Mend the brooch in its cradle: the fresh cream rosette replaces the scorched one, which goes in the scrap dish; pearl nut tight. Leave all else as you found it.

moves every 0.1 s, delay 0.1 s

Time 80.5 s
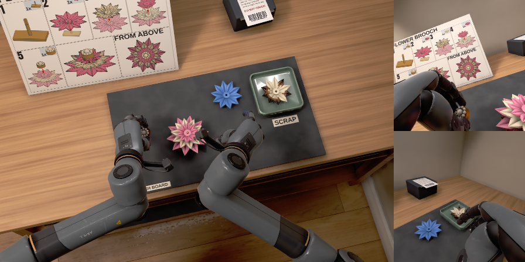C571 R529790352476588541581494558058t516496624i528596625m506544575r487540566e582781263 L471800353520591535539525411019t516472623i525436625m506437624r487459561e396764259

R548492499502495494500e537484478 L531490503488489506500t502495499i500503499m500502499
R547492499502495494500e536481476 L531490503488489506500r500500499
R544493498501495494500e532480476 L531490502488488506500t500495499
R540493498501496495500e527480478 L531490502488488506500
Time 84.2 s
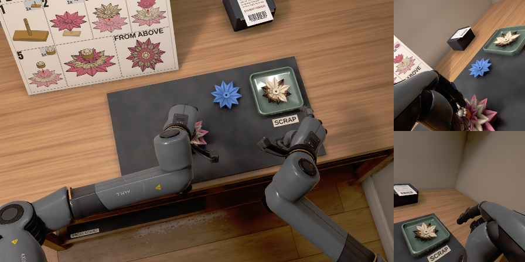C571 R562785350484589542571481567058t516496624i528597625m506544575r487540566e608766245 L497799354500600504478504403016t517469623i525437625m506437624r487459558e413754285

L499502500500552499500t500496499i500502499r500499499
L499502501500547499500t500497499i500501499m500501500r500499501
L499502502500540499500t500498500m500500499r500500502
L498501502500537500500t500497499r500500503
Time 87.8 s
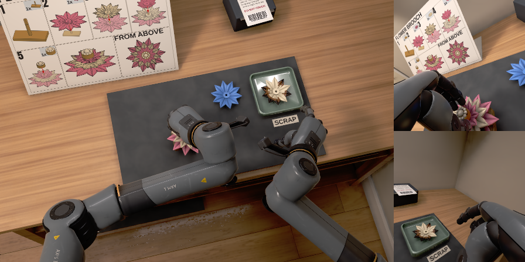C571 R562785350484590542571481567058t516496624i528597625m506544575r487540566e608766245 L497799354498600503566504425023t517473624i525434625m506433624r487460567e437762287

Lt500498500i500501500m500501500
Lt501495498i500502499m500501499r500500498
Lr500500497
L499501500501511500500t500496499i500503499m500502500
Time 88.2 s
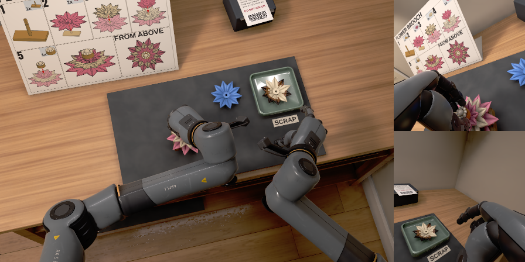C571 R562785350484589542571481567058t516496624i528597625m506544575r487540566e608766245 L497799354497600503566504425019t517471623i525436625m506435624r487459566e437761287

L499501499501527500500r500500497
L499501499500541500500t500497500i500504500m500502500r500500497e456492496
L499501499500550500500t500495499
L498501500500554499500t501493498i500504499m500502499r500500497
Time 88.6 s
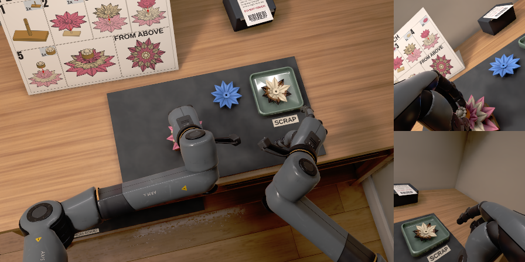C571 R562785350484589542571481567058t516496624i528597625m506544575r487540566e608766245 L497799354498600505525505403018t517471623i525437625m506436624r487459562e426760286

L498501500499555499500t501492498e454476492
L499501500500553499500t501491498i500505498m500503499r500500497
L499502500500552499500
L498501501500548499500r500499498
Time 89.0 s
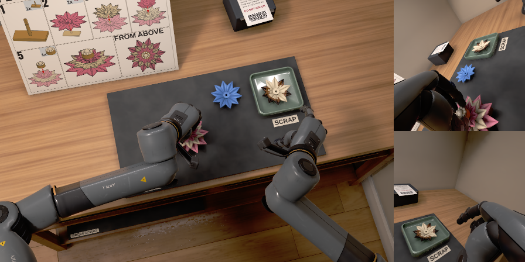C571 R562785350484589542571481567058t516496624i528597625m506544575r487540566e608766245 L497799353501600504446504416017t517470623i525437624m506436624r487459559e407750284

L498501502500542499500
L498501502499538499500
L498501502499537500500r500499499
L499501502500538500500
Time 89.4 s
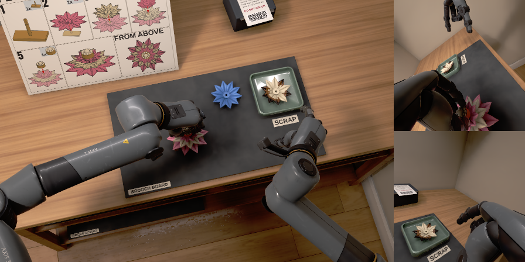C571 R562785350484589542571481567058t516496624i528597625m506544575r487540566e608766245 L496799353503600502407504465017t517469623i525437624m506436624r487458558e404736289

L500501502500539500500
L500501502499545500500
L501501501499551500500
L502501500499548499500
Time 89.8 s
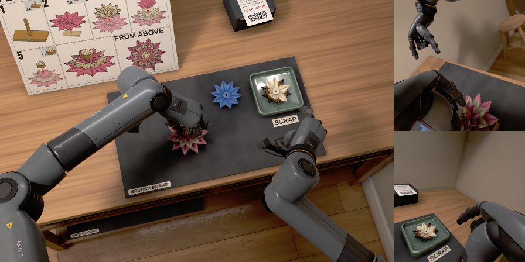C571 R562785350485589542571481567058t516496624i528597625m506544575r487540566e608766245 L496799354503600500404503528016t517469623i525437624m506436624r486458557e416736295

L502501500499541500500t500494498i500504499
L501500500499525500500t500498500i500502500m500501500
Lt500501500i500499500m500499500
Lt500501500i500499500
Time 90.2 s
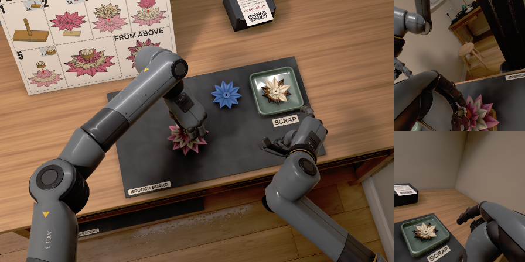C571 R562785350484589542571481567058t516496624i528597625m506544575r487540566e608766245 L496799354504600497429505570017t517470623i525436625m506436624r486458557e437735301

L500500499500499501500t500501500i500498500m500498500
L500500500500486501500t500502500i500497500m500497500e479500497
L500500500500470500500t500504500i500496500m500495500
L499500499500457500500t500504500m500497500
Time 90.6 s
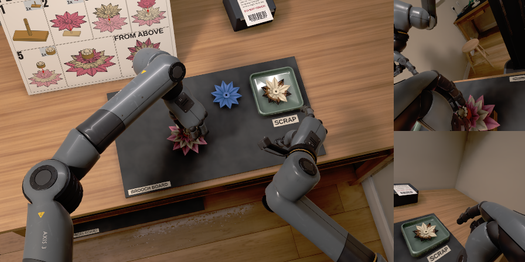C571 R562785350484589542571481567058t516496624i528597625m506544575r487540566e608766245 L496799354503600498419504558022t517472623i525433625m506434624r486458557e434735301

L498500499500450500500i500498500m500498500r500501502e443499480
L499500499500453499500t500502500i500498500m500499500r500501505
L501500499501459499500t500502500r500502506
L502500498501462499500r500501505
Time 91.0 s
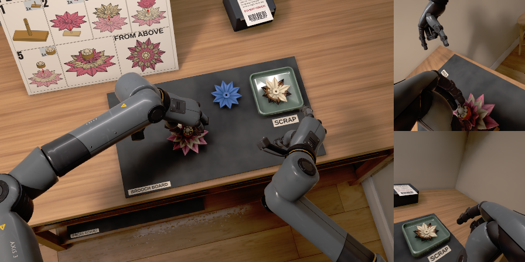C571 R561785350484589542571481568058t516496624i528597625m506544575r487540566e608766245 L496799354503600500400503492029t517475623i526430625m506431624r487459560e412735294

L502500498500463499500r500501504e481508485
L501500498500463499500r500500503
L500500499501462499500m500499500r500500503
L501500499501456499500
